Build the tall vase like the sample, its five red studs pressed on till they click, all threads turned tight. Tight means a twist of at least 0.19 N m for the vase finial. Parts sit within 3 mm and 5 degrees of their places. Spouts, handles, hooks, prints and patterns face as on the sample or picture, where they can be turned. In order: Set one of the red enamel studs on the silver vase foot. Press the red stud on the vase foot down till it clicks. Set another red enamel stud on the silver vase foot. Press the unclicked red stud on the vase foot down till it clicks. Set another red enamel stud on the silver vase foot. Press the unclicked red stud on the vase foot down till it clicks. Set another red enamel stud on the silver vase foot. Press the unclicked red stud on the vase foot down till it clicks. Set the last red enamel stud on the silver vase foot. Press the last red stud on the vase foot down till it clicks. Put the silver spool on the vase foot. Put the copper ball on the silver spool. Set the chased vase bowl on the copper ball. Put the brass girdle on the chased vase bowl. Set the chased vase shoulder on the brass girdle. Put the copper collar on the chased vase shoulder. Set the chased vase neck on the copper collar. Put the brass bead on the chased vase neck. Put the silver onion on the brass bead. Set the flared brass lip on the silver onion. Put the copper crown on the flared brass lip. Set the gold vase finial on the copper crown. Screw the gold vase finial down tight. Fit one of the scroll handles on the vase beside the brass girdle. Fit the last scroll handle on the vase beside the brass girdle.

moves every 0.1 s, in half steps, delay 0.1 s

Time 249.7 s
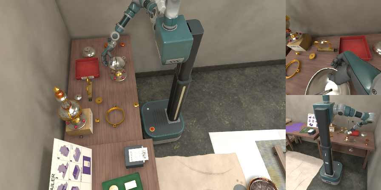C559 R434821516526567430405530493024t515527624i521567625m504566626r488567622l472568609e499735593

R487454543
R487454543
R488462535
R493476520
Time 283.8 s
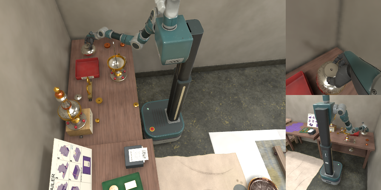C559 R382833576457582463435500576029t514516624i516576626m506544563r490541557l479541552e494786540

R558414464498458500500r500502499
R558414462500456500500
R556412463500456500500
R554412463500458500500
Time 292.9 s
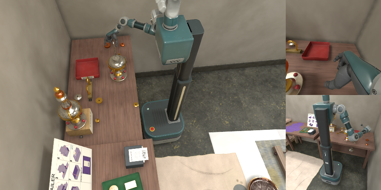C559 R432826573489586450403501524050t515502624i515591626m506544574r490540566l478539559e537784560

R478552592506544500500e467514484
R477552590506544500500
R479550585504542500500
R481548583506540500500
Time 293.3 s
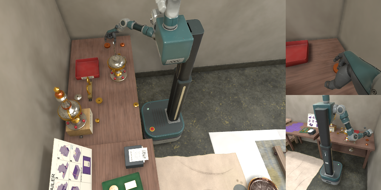C559 R427838592475587457415501552050t515502624i515591626m506544574r490540566l478539559e530786558

R482538571506534498500
R485528551504526498500
R490516529502516500500
R499506510
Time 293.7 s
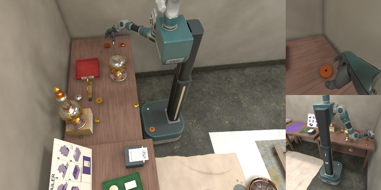C559 R423845605468588464426501568050t515502624i515591626m506544574r490540566l478539559e522786558

hold
R502496498502500500500
hold
hold
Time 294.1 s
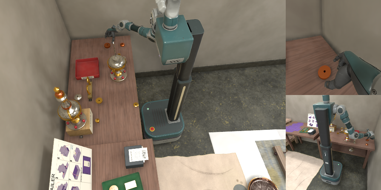C559 R423845605468588465427500568050t515502624i515591626m506544574r490540566l478539559e522786558

hold
hold
R493518488t500501500i500499500
R485536479t500506500i500494500m500500499r500500499
R483542477t500502500i500499500m500499500r499500500
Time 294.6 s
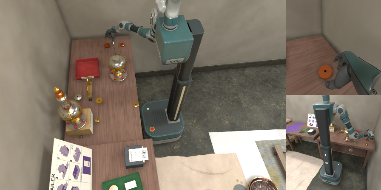C559 R422849603468588465427500568048t515504624i515589626m506544574r490540566l478539559e520786556

R485536481t500504500i500496500m500500499
R489530485t500499500i500501500m500500501r500500501
R493522488
R498510492t500499500
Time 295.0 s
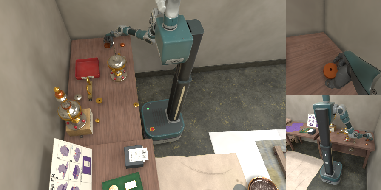C559 R419856600468588465427500568045t515506624i515588626m506543574r490540566l478539559e516787554

R500502496
hold
Rt500502500i500498500
Rt500504500i500496500
hold
Rt500504500i500496500
Rt499504500i499496500
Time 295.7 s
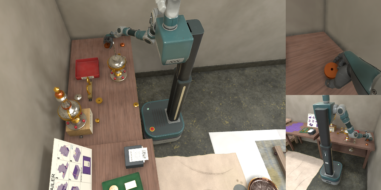C559 R418856600468588465427500568039t516509624i515583626m506544575r490540566l478539559e515787554

Rt499504500i499496500
Rt499504500i499496500
Rt500504500i500496500
Ri501499500
Rt500499500
Rt500506499i501493499m500500499r500500499
Rt500512499i501486498m500500497r500500497l501500497
Rt500517498i501482497
Rt500517498m500500497r500500497
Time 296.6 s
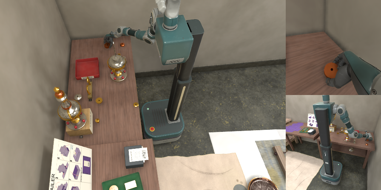C559 R418856600468588465427500568034t516512624i515579625m506544572r490540564l479539557e515787554

Rt500519498i501482498m500500497r500500497l501501498
Rm500500497r500500497l501501498
Rm500500497r500500497l500501498
R502494498i502483497m500500497r500500497l500500498
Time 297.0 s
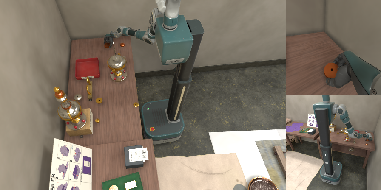C559 R418856600468588465427500568034t515512624i515578626m506544569r490540561l479540555e515787554

R502474498
R502448496t501519497m500500497r500501497l500501498
R507424484500492502500
R512412469500484502500t502519497m500500497l500501498
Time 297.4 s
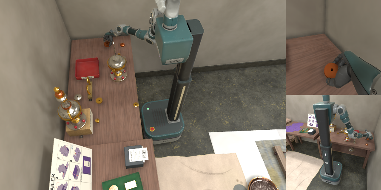C559 R418849599468588465426500568034t515513624i515579625m506544566r490540558l479541552e518787554

R517410453500476500500
R520412439500470500500m500501498r499501499
R522414433500466500500
R522412433498466500500
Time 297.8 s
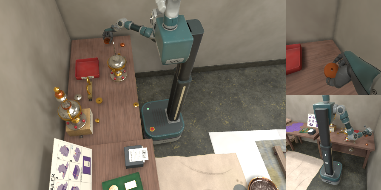C559 R423829587476588460414500550034t515513624i515579625m506544563r490541556l478541551e530786557

R520412433498466500500r500502499e521486521
R520412433498466500500
R522414431498464500500
R522414431500464500500
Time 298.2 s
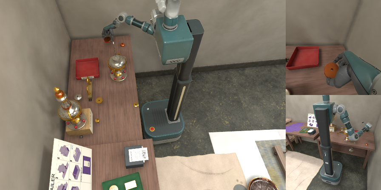C559 R428810572487588455404500528034t515513624i515579625m506545563r490543556l478541551e535783562

R520414433500464500500
R520414433498466500500
R522412431498466500500
R522412431498464500500
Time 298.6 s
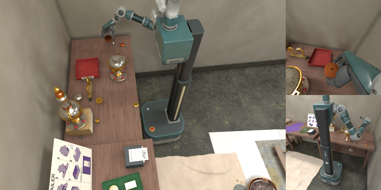C559 R432795560497588453400500507034t515513624i515579625m506545563r490543556l478541551e535780567

R520412431498464500500
R520412431498466500500
R520412431500466500500
R520414431500466500500
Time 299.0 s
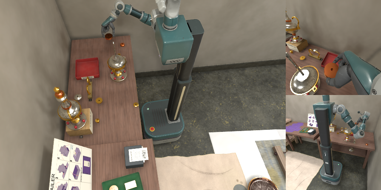C559 R438774544510589455402500478034t515513624i515579625m506545563r490543556l478541551e528773575

R520418435498468500500
R520424439498470498500
R515438451500476500500
R512456465500482500500
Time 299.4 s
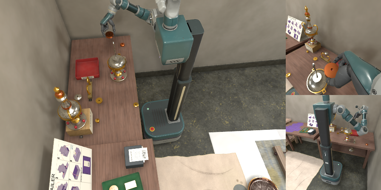C559 R442759532520589458409500458034t515513624i515579625m506545563r490543556l478541551e517765581

R507476482
hold
hold
hold
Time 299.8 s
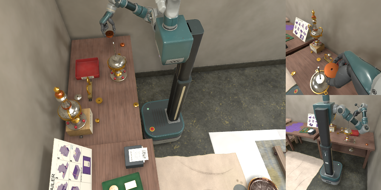C559 R443756530522589459411501455034t515513624i515579625m506545563r490543556l478541551e515764582

hold
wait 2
R513500481
R522504461498498498500t503518497e501514490
R527504448498498496500e499514488
